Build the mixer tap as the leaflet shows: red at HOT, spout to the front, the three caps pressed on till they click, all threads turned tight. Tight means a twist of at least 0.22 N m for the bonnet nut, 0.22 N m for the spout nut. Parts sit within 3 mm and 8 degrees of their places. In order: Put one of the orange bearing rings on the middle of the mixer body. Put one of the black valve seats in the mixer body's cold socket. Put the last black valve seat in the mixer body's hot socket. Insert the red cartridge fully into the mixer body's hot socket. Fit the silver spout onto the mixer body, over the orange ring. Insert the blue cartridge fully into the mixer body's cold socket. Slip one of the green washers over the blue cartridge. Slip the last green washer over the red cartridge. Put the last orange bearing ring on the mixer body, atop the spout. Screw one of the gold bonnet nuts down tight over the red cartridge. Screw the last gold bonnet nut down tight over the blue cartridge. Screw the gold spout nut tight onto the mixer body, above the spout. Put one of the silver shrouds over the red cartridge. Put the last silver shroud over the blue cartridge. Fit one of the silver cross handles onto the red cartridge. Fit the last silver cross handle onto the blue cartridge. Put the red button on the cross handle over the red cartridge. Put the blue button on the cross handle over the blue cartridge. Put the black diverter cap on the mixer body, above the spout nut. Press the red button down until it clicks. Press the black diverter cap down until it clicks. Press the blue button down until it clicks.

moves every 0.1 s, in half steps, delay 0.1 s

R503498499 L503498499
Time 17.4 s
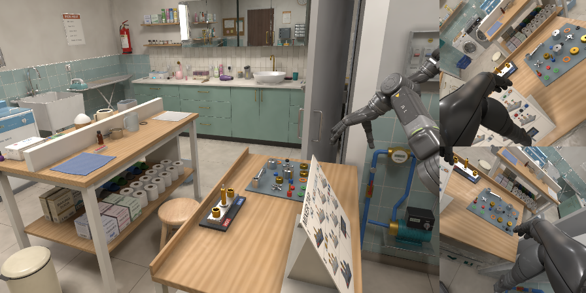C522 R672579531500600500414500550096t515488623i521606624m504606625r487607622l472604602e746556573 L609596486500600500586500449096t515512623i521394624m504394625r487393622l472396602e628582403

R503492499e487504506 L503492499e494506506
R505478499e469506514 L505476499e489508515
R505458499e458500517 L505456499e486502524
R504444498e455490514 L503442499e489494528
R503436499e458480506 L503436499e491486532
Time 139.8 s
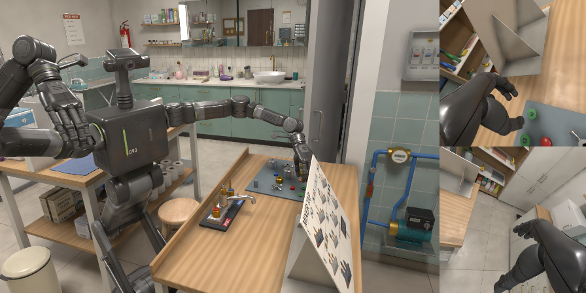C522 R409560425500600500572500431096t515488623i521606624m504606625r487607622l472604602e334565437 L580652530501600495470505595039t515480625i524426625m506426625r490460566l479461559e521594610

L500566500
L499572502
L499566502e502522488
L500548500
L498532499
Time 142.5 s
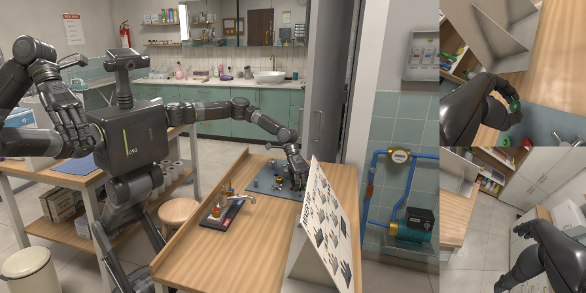C522 R409560425500600500572500431096t515488623i521606624m504606625r487607622l472604602e334565437 L570660529502600495471505596020t515470624i524436626m506435625r490460560l479460554e519594617

L380466492499502502500e479480548
L380464492e482480543
L380464492t500492498r499499498l500499499e482486536
L380466492502502501500
L380464492
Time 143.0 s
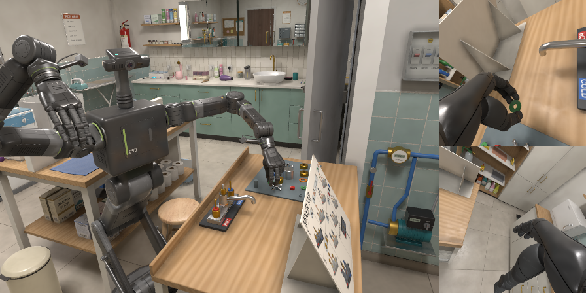C522 R409560425500600500572500431096t515488623i521606624m504606625r487607622l472604602e334565437 L539651527502600495472506596020t515470624i524436626m506435625r490459557l479459552e514591627

L381464490500504500500r500498499l500499499
L381466490
L388468491
L394468492501502503500
L418476495
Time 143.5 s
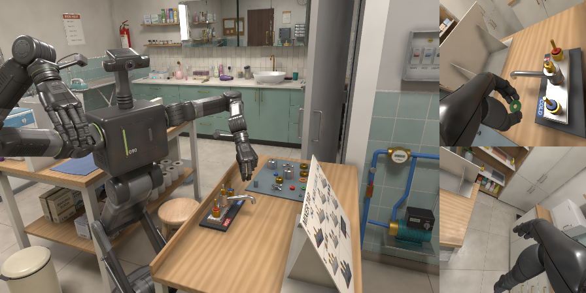C522 R409560425500600500572500431096t515488623i521606624m504606625r487607622l472604602e334565437 L515644525502600495474506596020t515470624i524436626m506435625r490457556l478458551e513590629

L443482495
L471492498
hold
L498498499
L500498500
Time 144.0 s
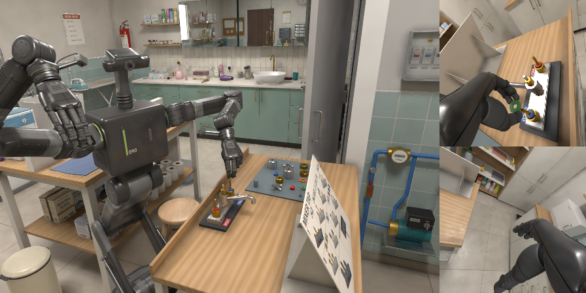C522 R409560425500600500572500431096t515488623i521606624m504606625r487607622l472604602e334565437 L504641524501600495474505597020t515470624i524436626m506435625r490457556l478458551e514589627

hold
L500508500
L502522501502500501500
L502532501
L502532501
L500526500
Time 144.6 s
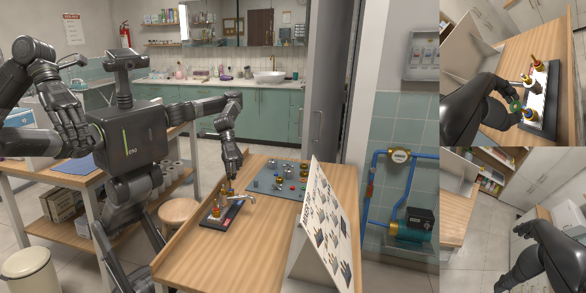C522 R409560425500600500572500431096t515488623i521606624m504606625r487607622l472604602e334565437 L505645524501600496474504597020t515470624i524436626m506435625r490457556l478458551e514591627

L500524500
L502528501e505500496
L501540503
L502544501
L500538500
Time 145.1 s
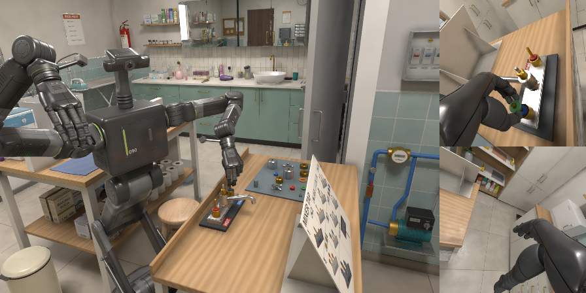C522 R409560425500600500572500431096t515488623i521606624m504606625r487607622l472604602e334565437 L505653525501600496474504597020t515470624i524436626m506435625r490457556l478458551e515592626

L500524500
hold
L502502501
hold
hold
hold
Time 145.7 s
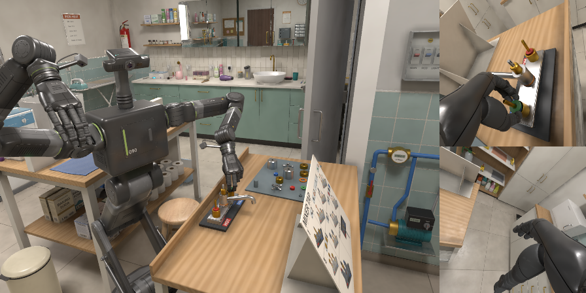C522 R409560425500600500572500431096t515488623i521606624m504606625r487607622l472604602e334565437 L505657525501600496474504597020t515470624i524436626m506435625r490457556l478458551e515593626

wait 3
Lt501496499i500502499m500501500
Lt501500500i500501500m500501500
L503496499t500501500i500499500m500499500
Lt500501500i500498500m500498500
Lt500502500i500497500m500497500
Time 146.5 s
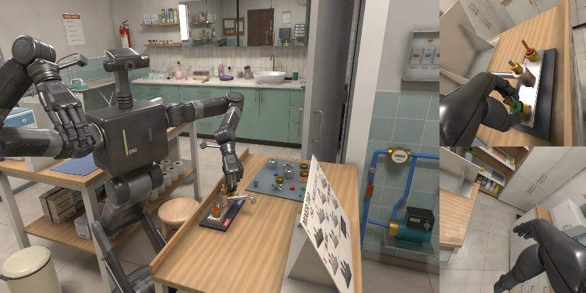C522 R409560425500600500572500431096t515488623i521606624m504606625r487607622l472604602e334565437 L505657525501600496474504597024t515472625i524434626m506433625r490457556l478458551e515593626

L500496500t500503500i500497500m500497500
L500482500t500508500i500492500m500493500r500500503l500501503
L499462502m500495500r500501504
L500442500r500502507l501502506
L505434503i500499500l500501503
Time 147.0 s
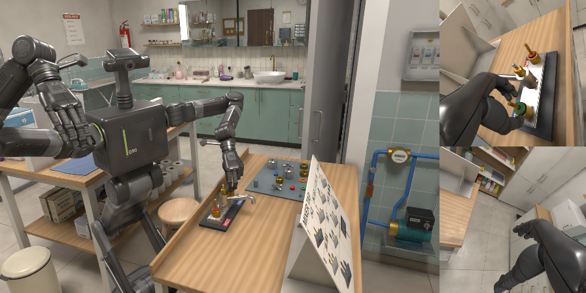C522 R409560425500600500572500431096t515488623i521606624m504606625r487607622l472604602e334565437 L505649525501600496474505597039t515480625i524426626m506426625r490459562l478460556e515591627

L536446509r500500503l500500503
L573468517500498500500r500500502l500500502
L606492524r500500502
L619504526500496500500
L624510529r500500502l500500501
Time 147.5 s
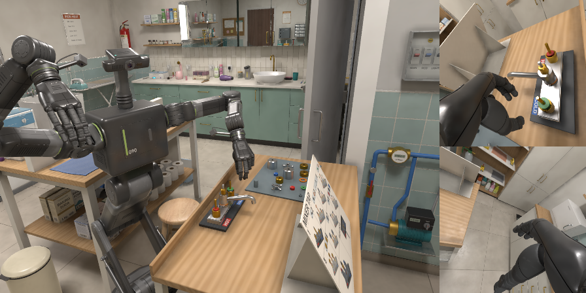C522 R409560425500600500572500431096t515488623i521606624m504606625r487607622l472604602e334565437 L525645529501600496473504596039t515480625i524426626m506426625r490459565l478460558e511591632

L624510529500496500500
L624510529
L624512529l501501501e508496491
L622510528499498497500e514494480
L623510526499496497500e518496473
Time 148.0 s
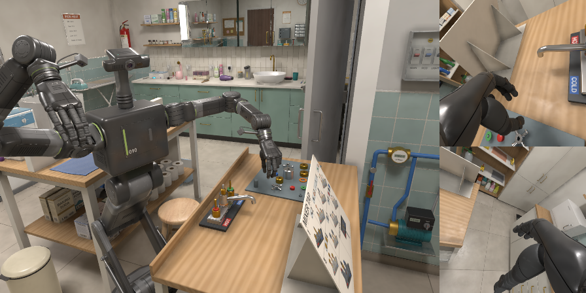C522 R409560425500600500572500431096t515488623i521606624m504606625r487607622l472604602e334565437 L551647536501600495471505596039t515480625i524426626m506426625r490459566l479461560e512591631

L622512528e521498468
L622512528
L620508527499498497500
L612508525499496497500
L588506520
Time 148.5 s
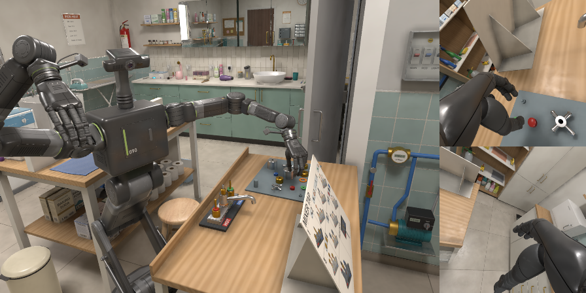C522 R409560425500600500572500431096t515488623i521606624m504606625r487607622l472604602e334565437 L579650542501600495469505595039t515480625i524426626m506426625r490459566l479461560e518592620

L561504514
L532500509
hold
hold
hold
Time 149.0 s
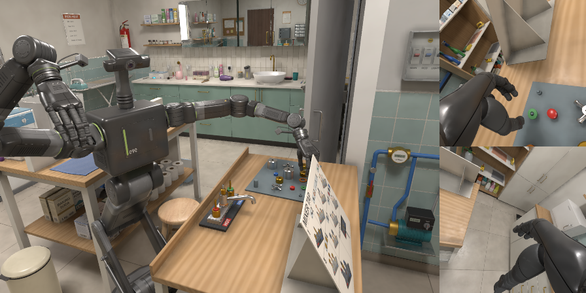C522 R409560425500600500572500431096t515488623i521606624m504606625r487607622l472604602e334565437 L588651544502600495468505595039t515480625i524426626m506426625r490459566l479461560e520593615

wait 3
L497498501
hold
hold
L498498499
hold
hold
L498512499
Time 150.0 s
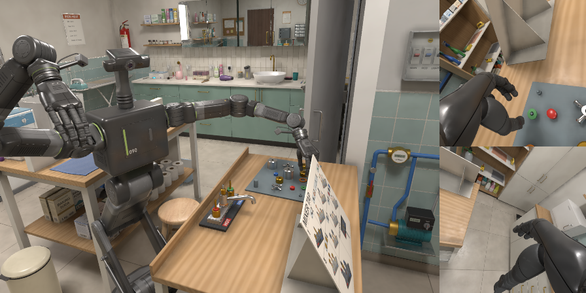C522 R409560425500600500572500431096t515488623i521606624m504606625r487607622l472604602e334565437 L587651544502600495468506595039t515480625i524426626m506426625r490459566l479461560e520593615

L497528501
L497552501
L498564499499498502500e505518487
L499572497
L500564500
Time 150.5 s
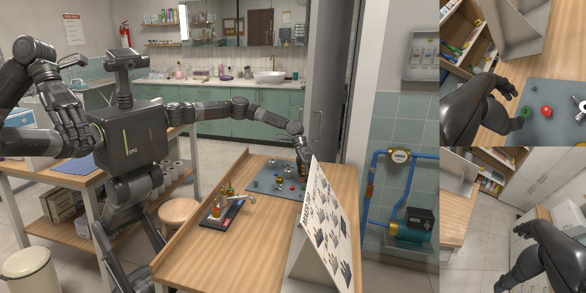C522 R409560425500600500572500431096t515488623i521606624m504606625r487607622l472604602e334565437 L587662544501600495467505594039t515480625i524426626m506426625r490459566l479461560e520597613

L500550500
L499532502
L498516499
L497504501
hold
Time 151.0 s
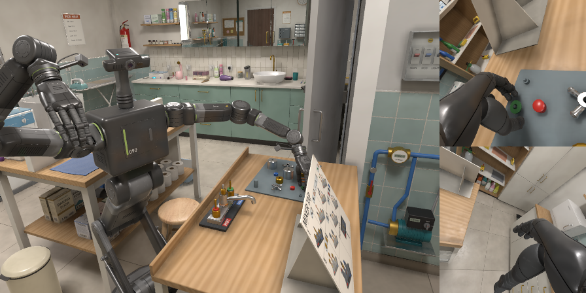C522 R409560425500600500572500431096t515488623i521606624m504606625r487607622l472604602e334565437 L587670544501600495467506594039t515481625i524426626m506426625r490459566l479461560e521600611

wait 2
Lt501494500i500506500m500504501
Lm500504500
Li500506500m500505500
Lt500495500i500506500m500506500
Lt500495500i500506500m500505500
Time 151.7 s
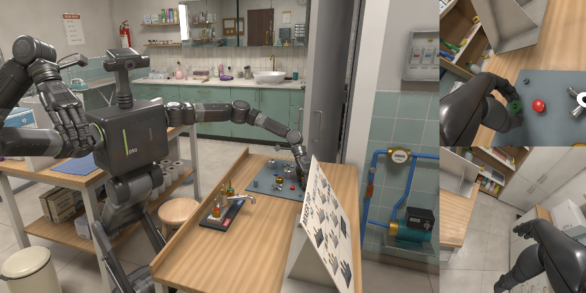C522 R409560425500600500572500431096t515488623i521606624m504606625r487607622l472604602e334565437 L587670544501600495467505594027t515475625i524434626m506432625r490459566l479461560e521600612

Lt500495500i500506500m500505500
Lt500494500i500507500m500505500
Lt500499500i500502500m500503500
Lt500494498i499503498m500502498r500500499l500500499
Lt501489497i499505498m500503498r500500497l500500497
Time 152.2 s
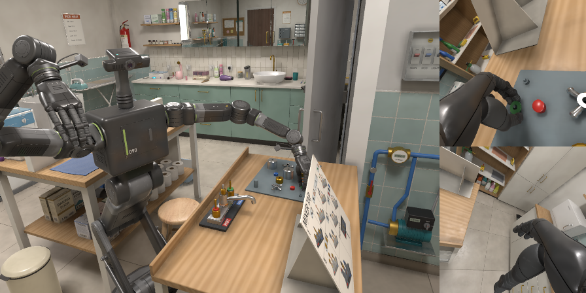C522 R409560425500600500572500431096t515488623i521606624m504606625r487607622l472604602e334565437 L587670544501600495467505594021t515473625i524438626m506436625r490459566l479461559e521600612

L500490500i499505498l501500497
L500474500m500504499r500500497
L490456494r500500497l501499497
L469444485501502498500
L442446469r500500497l500500498
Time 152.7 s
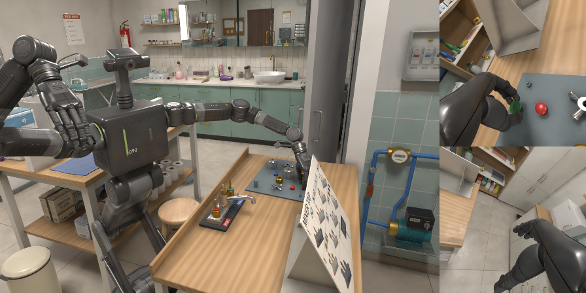C522 R409560425500600500572500431096t515488623i521606624m504606625r487607622l472604602e334565437 L584663542502600495468505595020t515472625i524438626m506436625r490459561l479460555e520598614

L416454454500504500500r500500497l500500498e491466532
L398466444
L391470440499504502500r500499497l500499498
L390470439500504500500
L391470440
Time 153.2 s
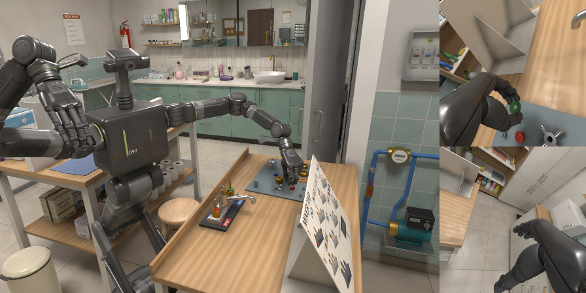C522 R409560425500600500572500431096t515488623i521606624m504606625r487607622l472604602e334565437 L561655529502600495471505595020t515472625i524438626m506436625r490459557l479459552e517591621

L391470440500504500500r499499499l500499499
L391470440e503478486
L391470440499504502500
L391470440r500499499
L391472440501502503500
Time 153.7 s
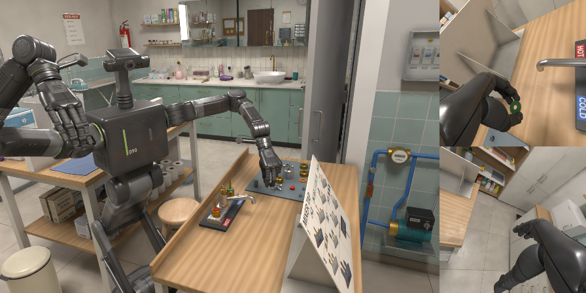C522 R409560425500600500572500431096t515488623i521606624m504606625r487607622l472604602e334565437 L538649516502600495473506596020t515472625i524438626m506436625r490458556l478458551e518587618

L393470441502502501500
L393472441500504500500e515476446
L393470441499504502500e513470436
L392470443499504502500
L390470442
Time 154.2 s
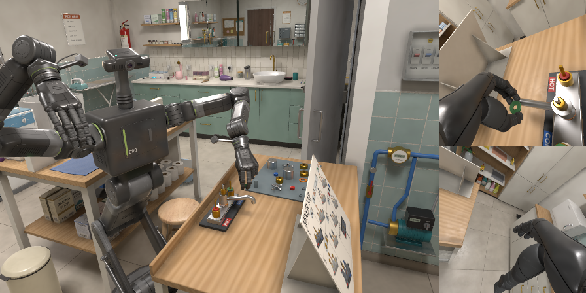C522 R409560425500600500572500431096t515488623i521606624m504606625r487607622l472604602e334565437 L510641501501600495476505597020t515472625i524438626m506436625r490457556l478458551e522581604

L395474442500502500500
L400480445500504500500e502474407
L417492455
L442510469
L468518484
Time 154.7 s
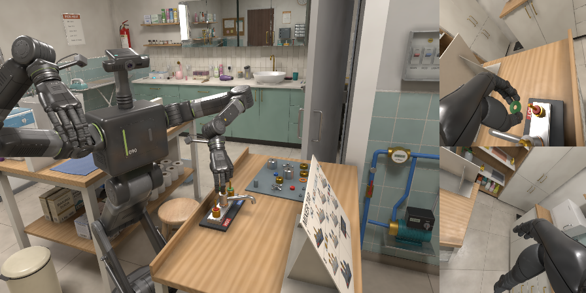C522 R408560424500600500572500431096t515488623i521606624m504606625r487607622l472604602e334565437 L490640490501600495478505597020t515472625i524438626m506436625r490457556l478458551e523577585

hold
L499504502
hold
hold
L501498503
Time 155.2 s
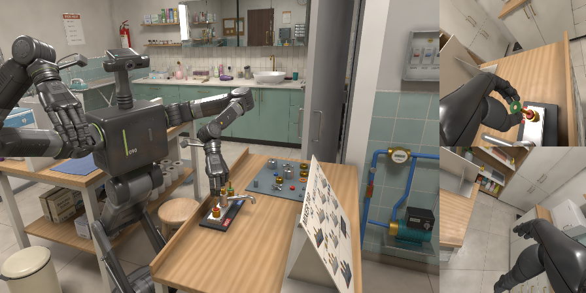C522 R409560424500600500572500431096t515488623i521606624m504606625r487607622l472604602e334565437 L489641489501600495478505597020t515472625i524438626m506436625r490457556l478458551e523578583

hold
hold
L502498504
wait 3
L500514500501500498500
L500528500503500499500
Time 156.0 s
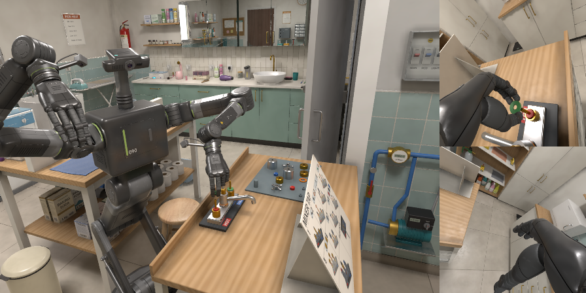C522 R409560424500600500572500431096t515488623i521606624m504606625r487607622l472604602e334565437 L490641490501600495478505597020t515472625i524438626m506436625r490457556l478458551e523578583

L500536500
L502530501
L502524501
L501524503
L501532503e501512494
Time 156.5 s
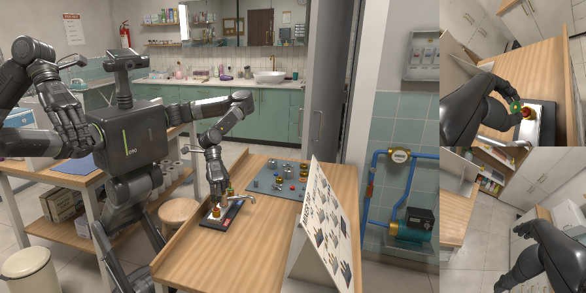C522 R409560424500600500572500431096t515488623i521606624m504606625r487607622l472604602e334565437 L490649489502600496478504597020t515472625i524438626m506436625r490457556l478458551e523583581

L501544503e503520490
L501542503
L501530503
L500516504
hold
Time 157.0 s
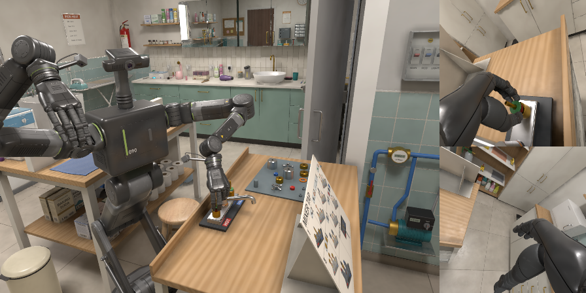C522 R409560424500600500572500431096t515488623i521606624m504606625r487607622l472604602e334565437 L490657489502600496478504597020t515472625i524438626m506436625r490457556l478458551e524587580

L499500502
L499500502
hold
Lt501495499i499503499m500502499
L501498503t500499500i500500501m500500501
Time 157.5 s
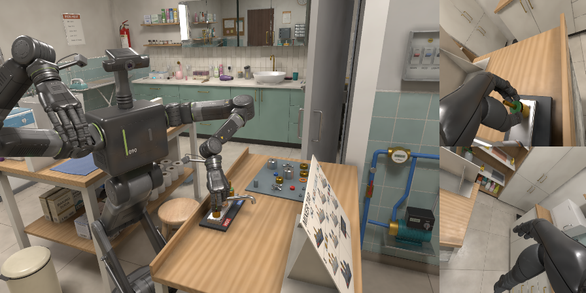C522 R409560424500600500572500431096t515488623i521606624m504606625r487607622l472604602e334565437 L490657489502600496478504597020t515472625i524438626m506436625r490457556l478458551e524587580

Lt500501500i500499500m500499500
Lt500502500i500499500m500498500
Lt500502499i500498499m500498499
Lt500503500i500497500m500497500
L499488502t500507500i500490500m500492500r500500503l500500502
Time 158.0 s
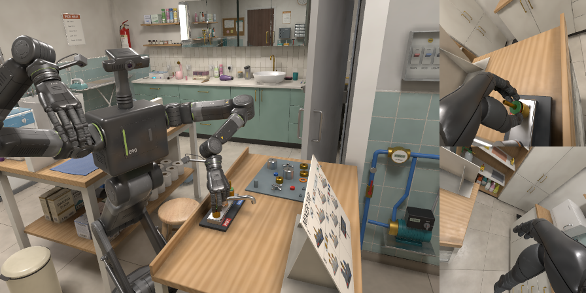C522 R409560424500600500572500431096t515488623i521606624m504606625r487607622l472604602e334565437 L490657489502600496478504597025t515474624i524436626m506434625r490457556l478458551e524587580

L499472502t500506500r500501504l500501503
L500452500t500504500r500502507l501503504
L502438501501500498500t500501500l501502505
L505424503r500499503l500500503
L509412508500498500500r500500502l500500503e492446523
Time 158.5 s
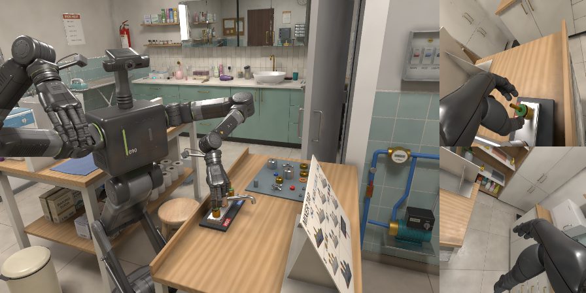C522 R409560424500600500572500431096t515488623i521606624m504606625r487607622l472604602e334565437 L490648489502600497478504597039t515481625i524426626m506426625r490459563l479461557e523581582

L528424523500496500500r500500502
L559456545502496501500
L583492564502496501500l500500501
L597512572r500501501
L599518573500496500500e490528598
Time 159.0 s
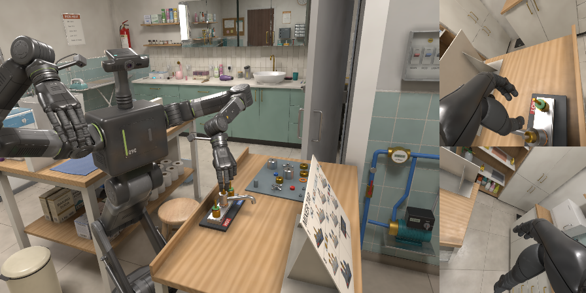C522 R408560424500600500572500431096t515488623i521606624m504606625r487607622l472604602e334565437 L501637498502600497475503597039t515480625i524426626m506426625r490459565l478461559e522578599

L597520572502496501500e485522591
L594518570502496501500
L594518570502496501500
L596518571500496500500
L596518571500496500500
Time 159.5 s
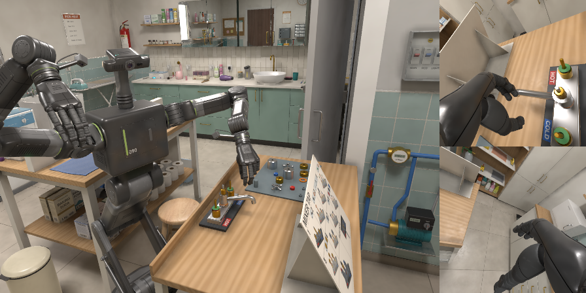C522 R409560425500600500572500431096t515488623i521606624m504606625r487607622l472604602e334565437 L524642514501600498472502596039t515480625i524426626m506426625r490460566l478461559e518585618

L597518572500496500500
L596520571502496501500
L597518569e482508531
L595520568503496499500
L597518569501496498500
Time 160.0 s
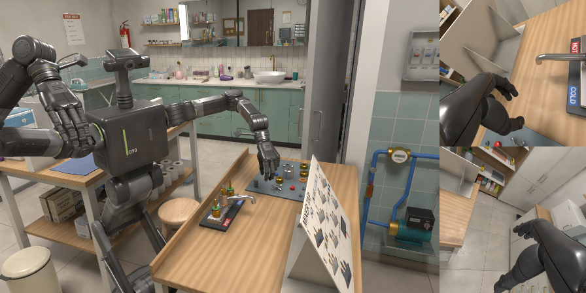C522 R409560425500600500572500431096t515488623i521606624m504606625r487607622l472604602e334565437 L546647531500600498469502595039t515480625i524426626m506426625r490460566l478461559e514589628

L594520570501496498500
L596518571500496500500
L596518571
L597518569502496501500
L595518568
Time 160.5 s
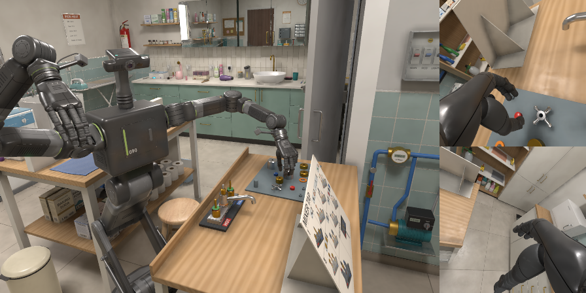C522 R409560425500600500572500431096t515488623i521606624m504606625r487607622l472604602e334565437 L571652549500600499466501594039t515480625i524426626m506426625r490460566l478461559e513591629

L593518567503496499500
L588516564e516504468
L575514554501496498500e518502464
L555510541
L533506526
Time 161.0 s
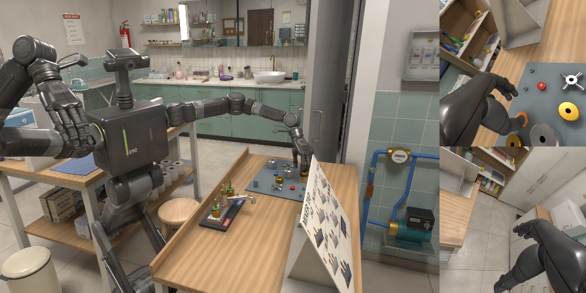C522 R409560425500600500572500431096t515488623i521606624m504606625r487607622l472604602e334565437 L589656562500600499463501593039t515480625i524426626m506426625r490460566l478461559e517593622

L515500511
hold
hold
hold
hold
hold
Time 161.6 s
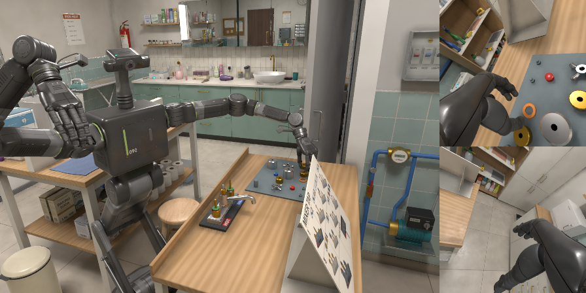C522 R409560425500600500572500431096t515488623i521606624m504606625r487607622l472604602e334565437 L592656565500600500463500593039t515480625i524426626m506426625r490460566l478461559e518593620

L498498499
hold
L497498498
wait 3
Lt500501500i499498500m500501500
Lt500507501i498490501m499508496
Lt500519501i495479501m499522480
Lt500527499i495473498m500528461
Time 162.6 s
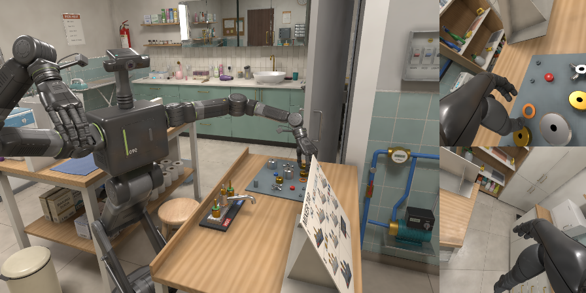C522 R409560425500600500572500431096t515488623i521606624m504606625r487607622l472604602e334565437 L592656565500600500463500593047t515488626i522415627m506437618r490460566l478461559e518593620

Lt500524497i494479496m500520456
Li495489497m501507472
hold
Lm500500497
Lm500500498
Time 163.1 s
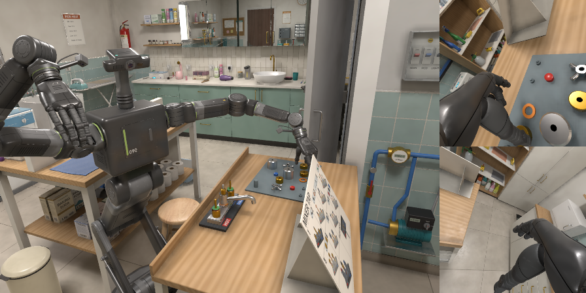C522 R409560425500600500572500431096t515488623i521606624m504606625r487607622l472604602e334565437 L592656565500600500463500593072t515512623i515395624m506456574r490460566l478461559e518593620

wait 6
L500502500t500492502i500507502
L500506500t500486502i500512502
L498510499t500485499i500516498
L499510497t500488495i500512495
L499510497t500490488i500510488
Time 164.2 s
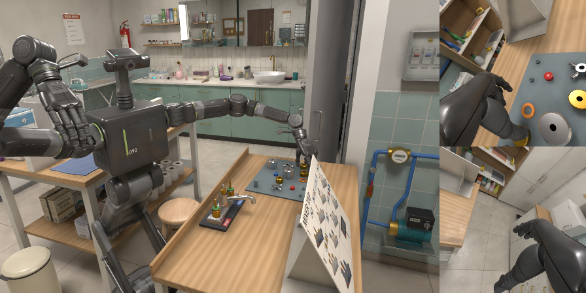C522 R409560425500600500572500431096t515488623i521606624m504606625r487607622l472604602e334565437 L592658565500600500463500593046t515495623i515412623m506456574r490460566l478461559e518594620

L500510500t501489485i501510485
L500510500t501492493i500503497
L498510499t500496499i500505496m500500498r500499498l501500499
L498510499t500499497i500501497m500501500r500499500l501500500
L498510499t499499497i500502497m500500499r500500499
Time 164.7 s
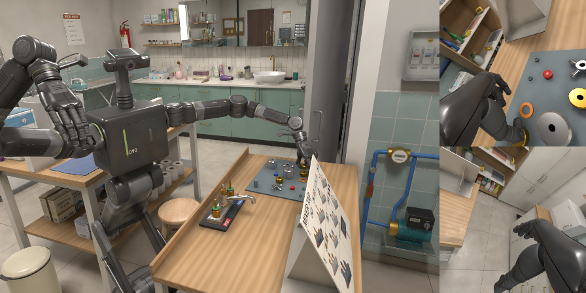C522 R409560425500600500572500431096t515488623i521606624m504606625r487607622l472604602e334565437 L592662564500600500463500593030t516484610i516423610m506457574r490459565l479461559e518595619

L500510500t500496498i500502500m500500497r500500497l500500498
L500510500t500501499i500500498m500500501r500500501l500500501
L500510500t500500499i500499499m500500501r500500501l500500501
L498510499t500499499i500501499m501500500r499500500l500499500
L498512499t500501500i500499500m500500501r500500501l500500501
